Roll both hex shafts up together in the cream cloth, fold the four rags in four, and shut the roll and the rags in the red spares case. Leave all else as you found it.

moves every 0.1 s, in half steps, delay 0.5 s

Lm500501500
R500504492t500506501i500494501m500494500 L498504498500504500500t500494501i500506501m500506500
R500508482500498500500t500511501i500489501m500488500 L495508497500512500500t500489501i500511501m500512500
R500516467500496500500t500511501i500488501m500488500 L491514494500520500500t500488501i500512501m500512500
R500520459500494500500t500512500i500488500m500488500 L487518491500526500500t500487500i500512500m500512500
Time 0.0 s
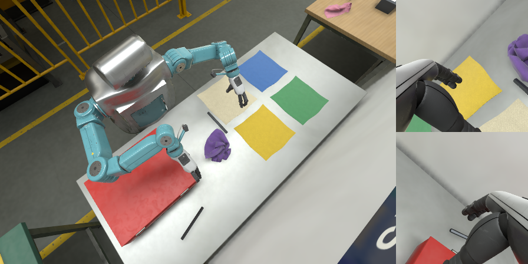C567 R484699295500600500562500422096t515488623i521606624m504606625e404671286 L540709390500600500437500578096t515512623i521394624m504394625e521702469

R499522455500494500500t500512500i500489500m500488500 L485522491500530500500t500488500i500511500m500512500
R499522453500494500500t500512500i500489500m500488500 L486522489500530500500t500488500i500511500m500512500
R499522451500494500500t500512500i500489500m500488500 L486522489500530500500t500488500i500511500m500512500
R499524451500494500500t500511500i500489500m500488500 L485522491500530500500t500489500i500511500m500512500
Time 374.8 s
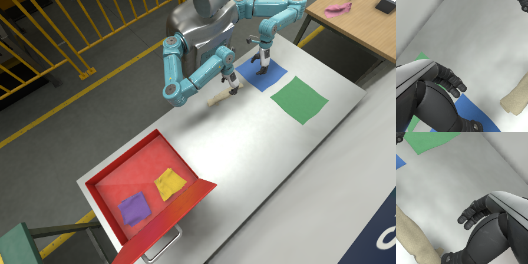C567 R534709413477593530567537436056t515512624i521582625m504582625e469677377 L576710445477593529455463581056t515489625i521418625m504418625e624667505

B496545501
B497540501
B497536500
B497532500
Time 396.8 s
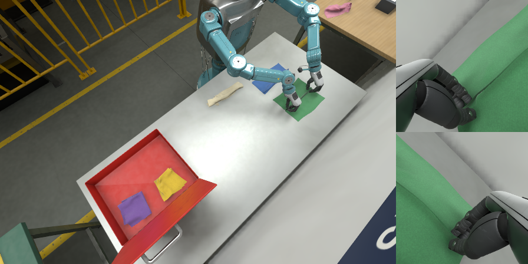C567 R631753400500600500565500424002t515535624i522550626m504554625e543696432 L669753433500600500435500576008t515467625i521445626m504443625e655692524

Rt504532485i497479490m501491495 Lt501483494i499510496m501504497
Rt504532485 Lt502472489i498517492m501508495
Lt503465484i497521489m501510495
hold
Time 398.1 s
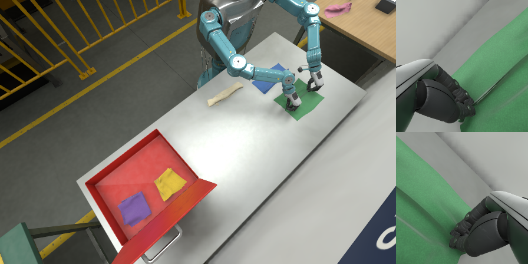C567 R631753400500600500565500424000t515538625i522550625m505549625e543696432 L669753433500600500435500576000t516462625i522451625m506451625e655692524

R503466495496500497500 L505466497496500497500
R505464493495500495500e497478493 L505464495495500495500
R506460491493500495500 L507460493493500493500e505476503
R508458489491500492500 L511458488491500492500
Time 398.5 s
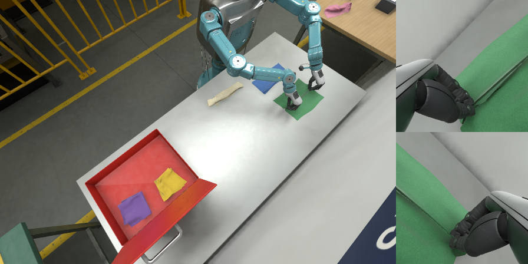C567 R630749400500600500565500424000t515538625i522550625m505549625e542694431 L669749433500600499435500576000t516462625i522451625m506451625e656690525

R511456486489500492500 L513456484489500492500
R514458480488500489500 L516460483488500489500
R518460479486500489500 L518460481486500489500
R519462477488500489500 L519462477488500489500
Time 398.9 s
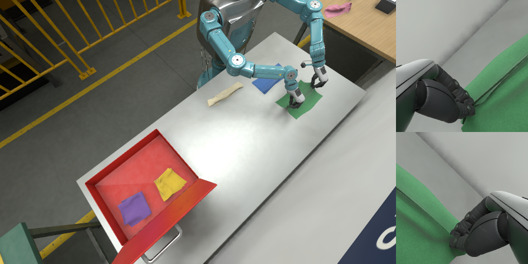C567 R631742399503600497565495424000t515538625i522550625m505549625e541691430 L670742432503600496435505576000t516462625i522451625m506451625e658687526

R521464476490500490500 L521462476490500490500
R521466474491500492500 L521466474491500492500
R521468474493500495500 L523470474495500495500
R519474475 L521474478496500497500
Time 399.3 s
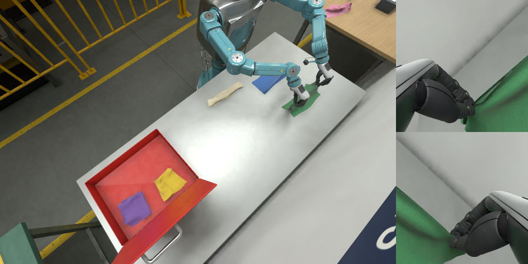C567 R634733396509599489564486425000t515538625i522550625m505549625e541687429 L673733429509599489436514575000t516462625i522451625m506451625e658683526

R516482481496500497500 L518480481496500497500
R509490487 L511490488496500497500
hold
L500500500
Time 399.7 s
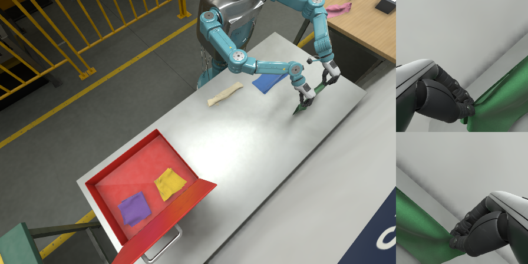C567 R639725390516597482563476426000t515538625i522550625m505549625e543685430 L677725423516597481437524574000t516462625i522451625m506451625e657681524

R500500500
hold
hold
hold
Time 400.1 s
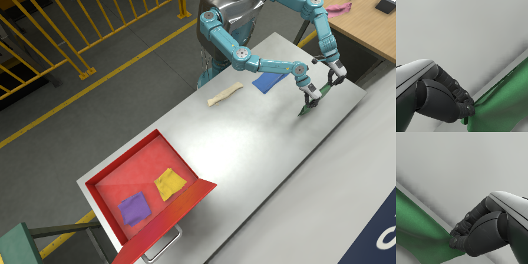C567 R642721386518596479563473427000t515538625i522550625m505549625e547683433 L681721419517596479438527573000t516462625i522451625m506451625e654680521

hold
hold
hold
hold
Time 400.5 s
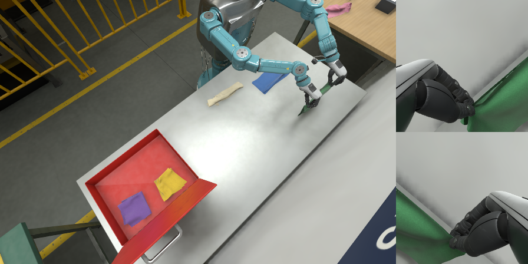C567 R642720386518596479562472427000t515538625i522550625m505549625e547683433 L681721419518596479438528573000t516462625i522451625m506451625e654680521

hold
hold
hold
hold
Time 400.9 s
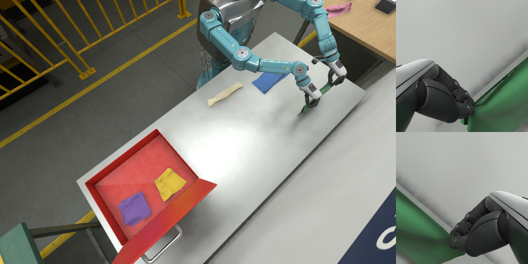C567 R642720386518596479562472427000t515538625i522550625m505549625e547683433 L681721419518596479438528573000t516462625i522451625m506451625e654680521

R495504505 L495504507
R487508514498500500500 L489508514
R482512521 L484512521498500498500e520498522
R479514524498500498500 L481514525e521498527
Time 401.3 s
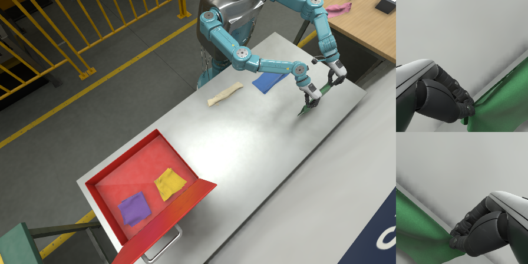C567 R642721386518596479562472427000t515538625i522550625m505549625e547683433 L681721419518596479438528573000t516462625i522451625m506451625e654680521

R479516526498500498500 L479514526496500497500e523502529
R477516526498500498500e469506484 L479516526
R477516526496500497500e468504486 L479516526498500498500
R479514526496500497500 L479516526496500497500
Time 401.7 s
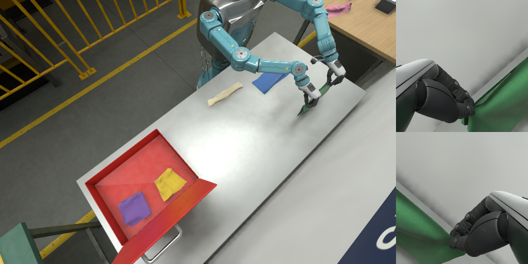C567 R641721387518596479562472427000t515538625i522550625m505549625e545684432 L680721421518596479438528573000t516462625i522451625m506451625e655680522

R479518526496500497500 L479518526496500497500
R479520524496500497500 L479520526496500497500
R477520524496500497500 L479520524496500497500
R479522524496500497500 L479522524495500495500
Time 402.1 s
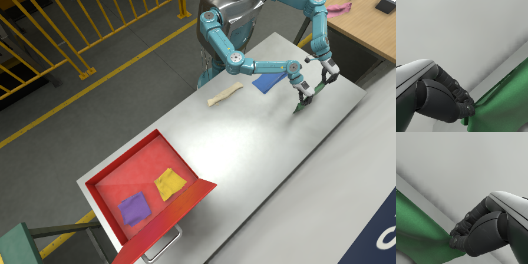C567 R637724393520595477562470427000t515538625i522550625m505549625e539686428 L676724426520595477438530572000t516462625i522451625m506451625e660681528

R479524522495500495500 L481522525495500495500
R481524523495500495500 L481524523495500495500
R482526521495500495500 L482524521495500495500
R482528521493500495500 L482528521493500495500
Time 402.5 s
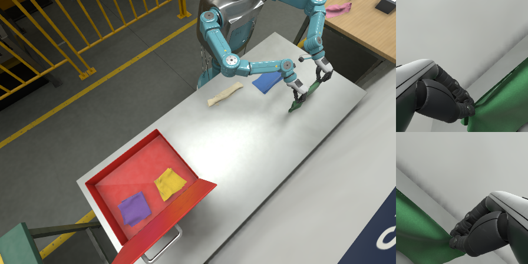C567 R632728398522594474561466428000t515538625i522550625m505549625e533688426 L671728431522594474439534572000t516462625i522451625m506451625e663683533

R482528521493500495500e484518499 L484530521493500495500e506516511
R482528521493500495500e486516499 L484528521493500495500
R484528519491500494500 L482526521493500495500
R482528519491500494500 L482528521493500493500
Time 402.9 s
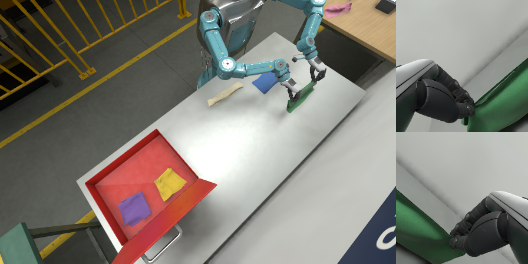C567 R628732403525592471560461430000t515538625i522550625m505549625e528692425 L667732436525592470440539570000t516462625i522451625m506451625e665687536

R482528521493500495500 L484528521491500492500
R482528521491500492500 L484528521491500492500
R482528521491500492500 L481530523491500492500
R482528521491500492500 L482528521491500492500
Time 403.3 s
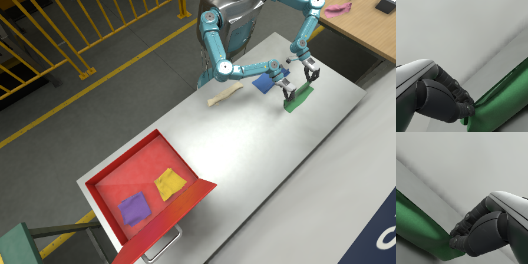C567 R624738407529590466558455432000t515538625i522550625m505549625e524697424 L663738440529589466442545568000t516462625i522451625m506451625e666690539

R481526523491500492500 L482526521491500492500
R481524523493500495500 L481524523493500495500
R484518517495500495500e493512503 L486520520495500495500e497514504
R490512510496500497500 L491512513496500497500
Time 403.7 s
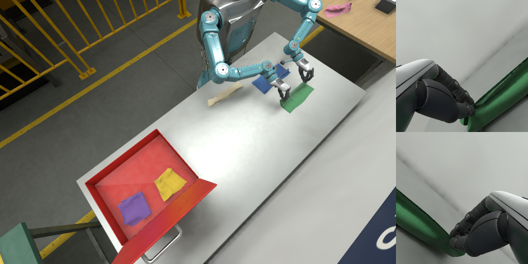C567 R621744411533586461556448435000t515538625i522549625m505549625e521702425 L660744444533586461444552565000t516462625i522451625m506451625e666696541

R495506505 L495506505
hold
Rm500491495
hold
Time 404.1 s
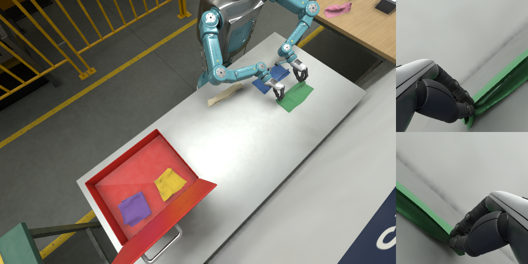C567 R617749416538581456553442438000t515538625i522549625m505549625e518708427 L656749449537581456447558562000t516462625i522451625m506451625e665702543

hold
hold
Rt503531486i497481491m499492495 L500500500t503469485i497520490m499508495
R500498502t502518492i498492496m499500498 L500498502t502481492i498509496m499500498
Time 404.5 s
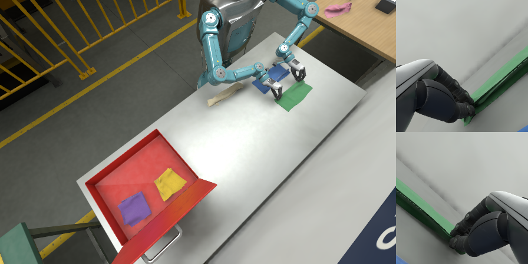C567 R615750417539580455552440439000t515538625i522549625m506549625e518709427 L654751450538580454448560561000t516462625i522451625m506451625e665703544

R498496502t501499498i499509501m499512500 Lt500501498i500490501m499488500
R496496501502500502500t500488500i499513500m499514501 L499496504502500502500t500513499i500482500m500481501
R494496501504500503500t501485500i500517500m499515500 L499494506504500503500t500515500i500482499m500482501
R493494503504500503500t500488501i501513499m500510500 L496492507504500503500m500490501
R491492504505500505500t500495500i501507499m500505500 L498492510505500503500t500505500i500496500
R489490504507500505500i500501500 L500490512507500505500t500501500
R485484503509500508500 L497484514509500508500m500501500
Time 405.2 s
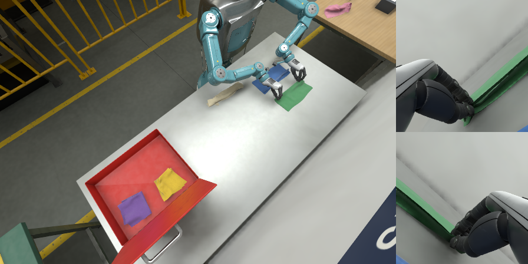C567 R615750418539580455552440439000t515539624i521553626m505553624e518709427 L654750451538580454448560561000t515461624i521448626m504448624e665703544

R482478507510500510500 L497480518510500510500
R482470507514500511500t500501500 L496470520514500511500
R484462507518500514500 L497460518518500514500
R489452506521500518500e503450486 L496452511521500518500e510448500
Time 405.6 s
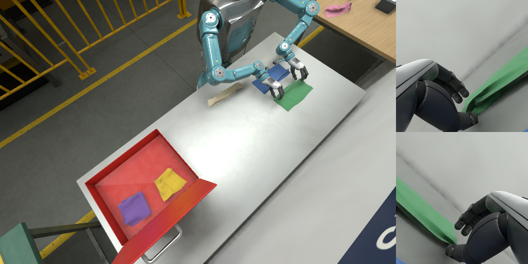C567 R614749418537582457554443437028t515525624i521569625m504568625e517707426 L654749452537582457447557563029t515475624i521431625m504431625e666701545

R495448505522500521500 L497450505523500519500
R499464504516500513500 L498464502516500513500
hold
hold
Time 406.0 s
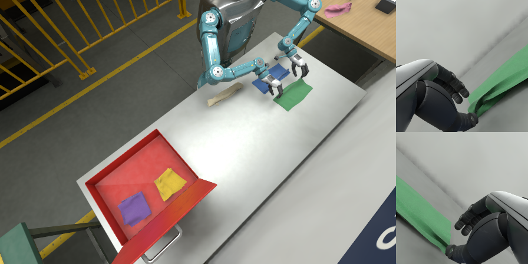C567 R610745419531588463557452433028t515525624i521568626m504568625e514703424 L653745456531588463443548567028t515475624i521432625m504432625e668697547

R500500498 L500500500
hold
hold
R498500510500492502500t500497500i500503500m500503500 L497500495502508498500t500503500i500497500m500496500
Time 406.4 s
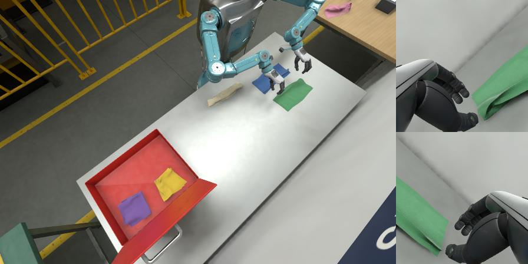C567 R608736421520595476562469428028t515526624i521568626m504568625e515694422 L652736458520595476438532572028t515475624i521432625m504432625e670688548

R496502520501482504500t500491500i500509500m500509500 L494502491504518499500t500509500i500491500m500491500
R495502527501474506500t500487500i500513500m500513500 L492502488506528499500t500513500i500487500m500487500
R495502534501468506500 L491502486506532499500
R495502538500464508500 L491500486508534500500
R495502538500464508500 L489502484508536500500
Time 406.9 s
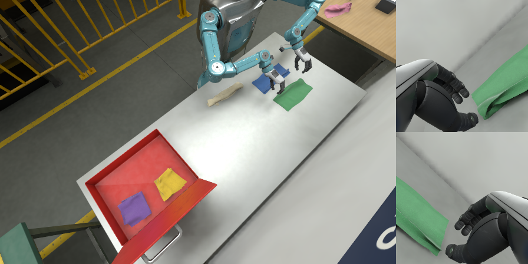C567 R608736421520595476562469428028t515526624i521568626m504568625e515694422 L652736458520595476438531572028t515475624i521432625m504432625e670688548

R495500536500464508500e484480497 L489502484508536500500e501480504
R497500536502464509500e486480497 L489502486508536500500e500478500
R495502536502466509500e488482498 L489500486508536500500e500478498
R495502536501466506500e492486498 L489502484508536500500e499482494
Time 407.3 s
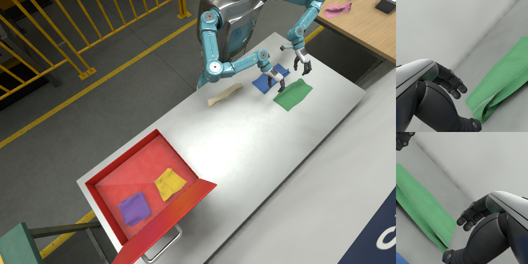C567 R607736426520596480574472439051t515514624i521580626m504580625e511693422 L650736456516596477452528583052t515486624i521420625m504420625e670687549

R495502538500464508500 L489502482508534502500e496480487
R495502538502464509500 L487502483508534502500e495478485
R495502538502466509500 L489500484506536499500e493476482
R495502536500466508500 L489502484506536499500
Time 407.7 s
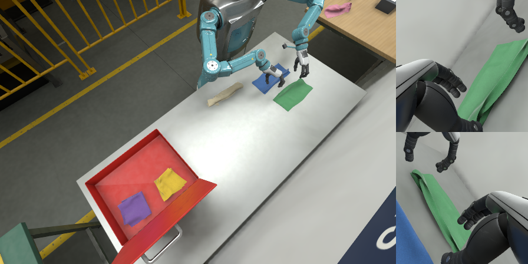C567 R606736435519597486589477461054t515512624i521581626m504582625e508690421 L647736453511597480476523594055t515488624i521418625m504418625e671683550

R497502536500464508500 L489502484508536500500
R497502536502464509500 L489502484508534500500
R497502538502466509500 L489502484508534500500
R497500538500466508500 L489502484508536500500
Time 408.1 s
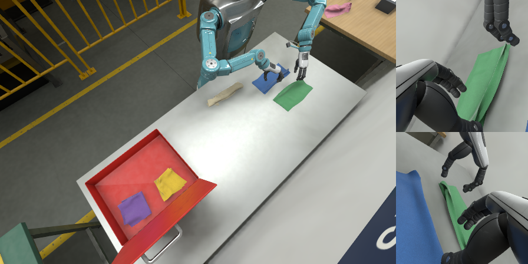C567 R605737443516598491597483485054t515512624i521581626m504582625e507687420 L645737449506598483501517599055t515488624i521418625m504418625e670679547

R495502538500464508500 L489502484509536498500
R495502536502464509500e520484502 L487502483509536498500
R497502536502464509500e524486503 L487502483506536499500
R497502538500466508500e528492503 L487502483506536499500
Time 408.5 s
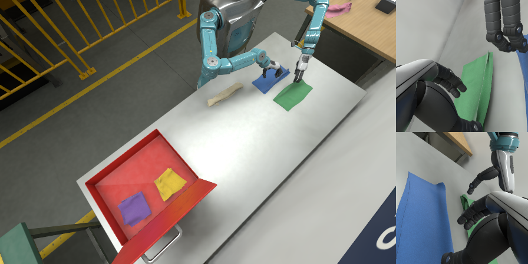C567 R604737451512599495599489511054t515512624i521581626m504582625e508683420 L642737446503599487526511596055t515488624i521418625m504418625e668676542

R497504538500466508500e530498504 L489504484508536500500
R495502536501466506500 L487502483508534500500
R497500528501472506500 L490502488506526499500
R498502520501482504500 L493502493504518499500
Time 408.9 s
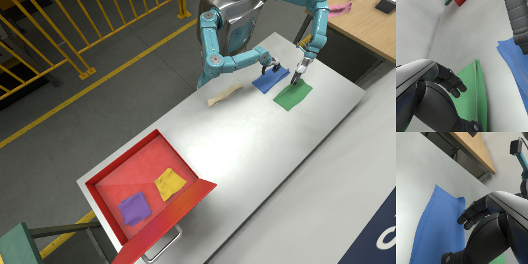C567 R603738459507600498593494535054t515512624i521581626m504582625e512680421 L640738443501600493550505587055t515488624i521418625m504418625e664680535

R500500510502492502500
L498500498500504500500
hold
hold
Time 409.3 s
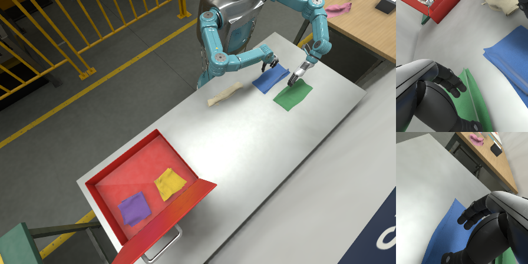C567 R602738466502600499582499558054t515512624i521581626m504582625e518679421 L637738439500600499570501571055t515488624i521418625m504418625e658684526

hold
B504500500
B516500500
B530500500
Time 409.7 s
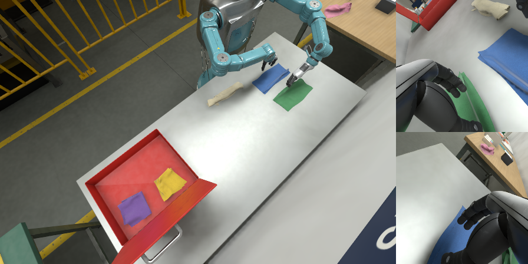C567 R601738469500600500577500564054t515512624i521581626m504582625e521680422 L636738438500600500576500565055t515488624i521418625m504418625e655685522

B536500500
B529500500
B513500500
hold
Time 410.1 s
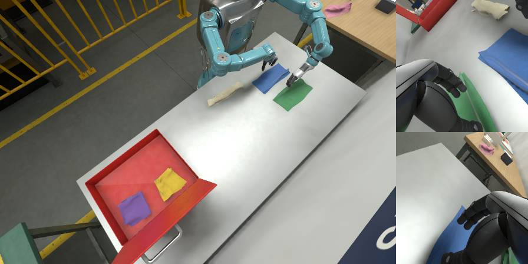C567 R602738469500600500577500564054t515512624i521581626m504582625e521680421 L637738438500600500576500565055t515488624i521418625m504418625e655685521

hold
hold
hold
hold
